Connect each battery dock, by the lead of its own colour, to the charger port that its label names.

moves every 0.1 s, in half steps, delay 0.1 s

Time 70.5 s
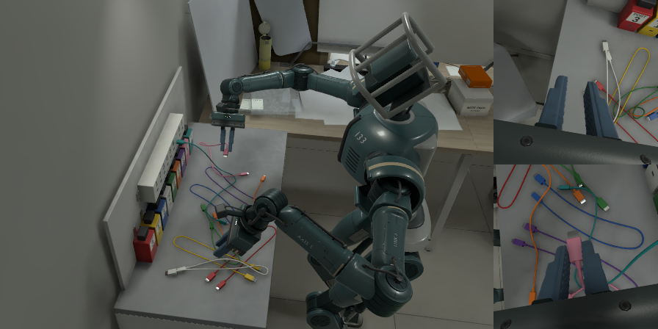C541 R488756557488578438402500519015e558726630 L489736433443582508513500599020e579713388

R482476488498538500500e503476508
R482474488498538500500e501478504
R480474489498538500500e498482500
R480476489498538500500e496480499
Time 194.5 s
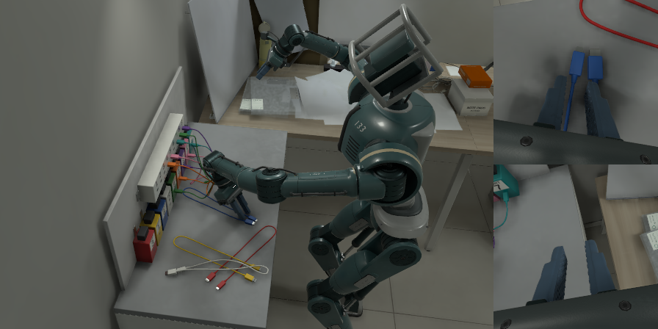C541 R518736649443582508513500599022e612726667 L506797519547582468445500417022e524726481

L512500502
L517500504
L518500502
L516500498
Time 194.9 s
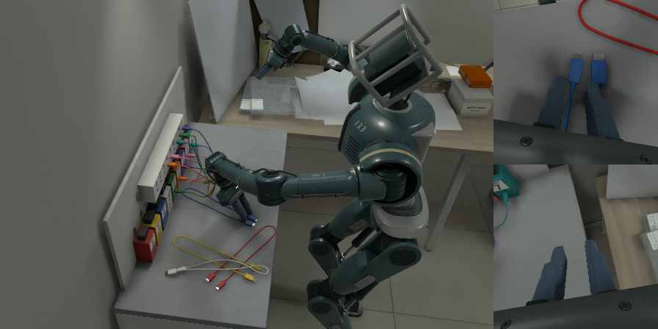C541 R518736649443582508513500599022e612726667 L508797519547582468445500417022e524726479

L515500494
L513502490
L509502491
L507502493
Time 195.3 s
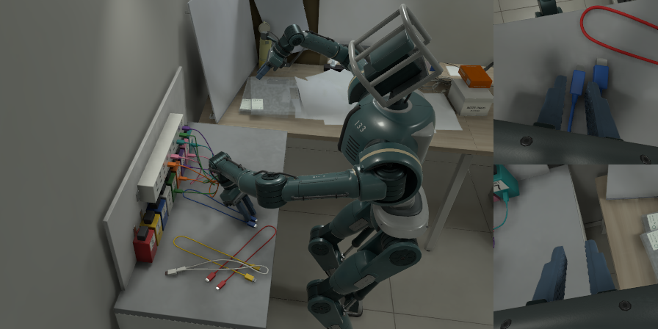C541 R518736649443582508513500599022e612726667 L511797517547582468445500417022e524726476

hold
hold
L502504498500500500478
hold
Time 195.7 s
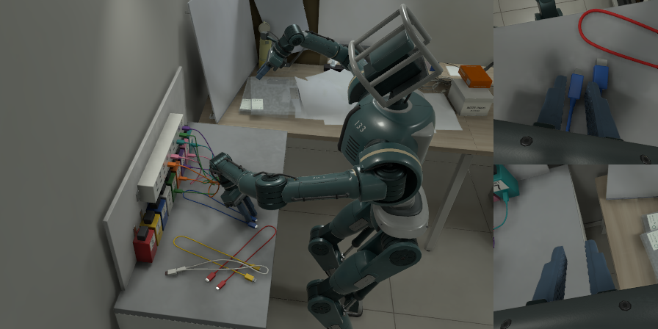C541 R518736649443582508513500599022e612726667 L512797517547582468445500417022e524726475

hold
hold
hold
hold
hold
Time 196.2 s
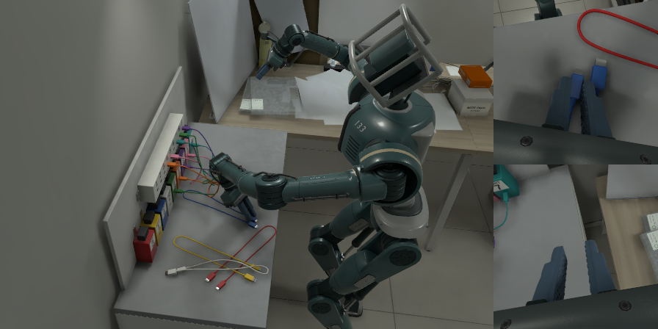C541 R518736649443582508513500599022e612726667 L512797517548582468445500417012e524726475

hold
L504488501
L504470501e497476492
L502448500500492500500
L500438498500482502500
L498448498500472500500
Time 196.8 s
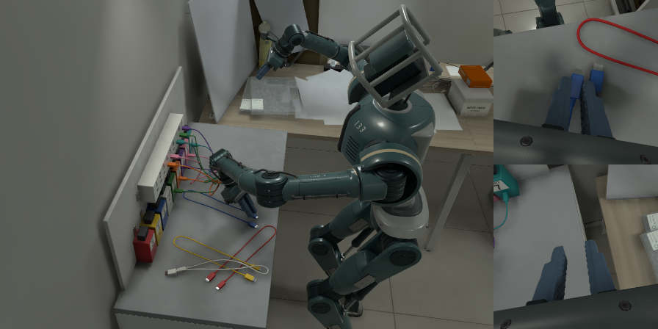C541 R518736649443582508513500599022e612726667 L512789517549582470448500414012e524720472

L497466496500466498500
L496476497500462500500
L496480497500462500500e504490467
L496482497498462500500e504488471
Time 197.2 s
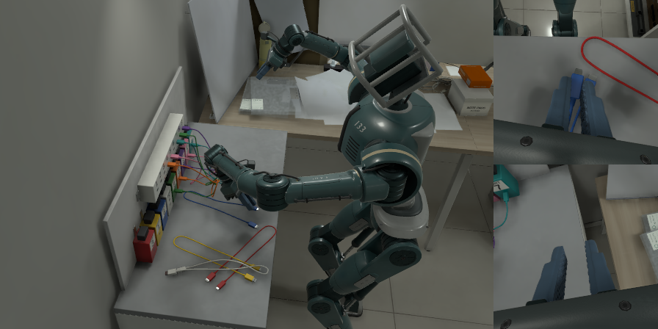C541 R518736649443582508513500599022e612726667 L512782516554582482468500405012e524719467

L496486497498462498500e506494469
L494484497500462500500e507492465
L493486495500460500500
L493484495500460500500
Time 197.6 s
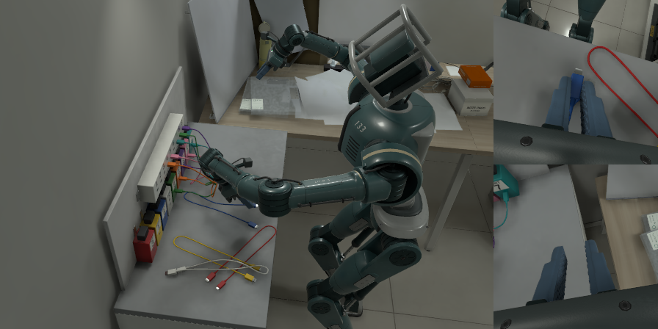C541 R518736649443582508513500599022e612726667 L510778515557582499499500400012e526716458

L493486495500462500500
L491486493500462500500
L491486493500462500500
L491488493500462500500e515490460
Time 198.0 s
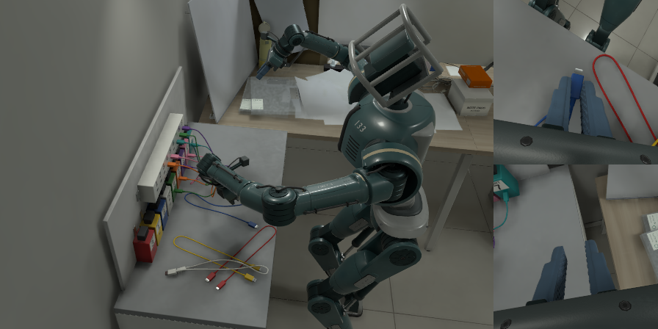C541 R518736649443582508513500599022e612726667 L509776514555582514525500403012e528716452

L489488493500462500500e515488462
L489488493500462500500e517490463
L489488491500462500500e519494461
L491490491500462500500e521492461
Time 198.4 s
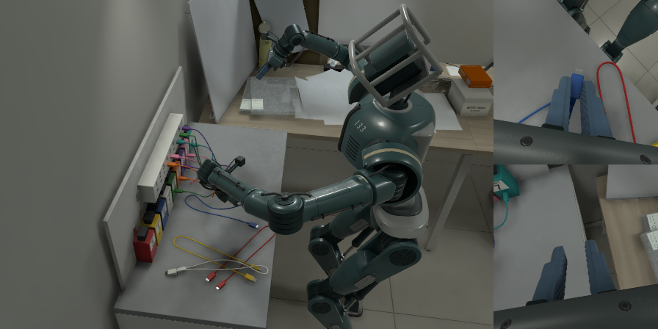C541 R518736649443582508513500599022e612726667 L507773513548582531554500416012e532714441

L489490491500460500500
L487492492500462500500
L487492492500462500500
L487492494500462500500
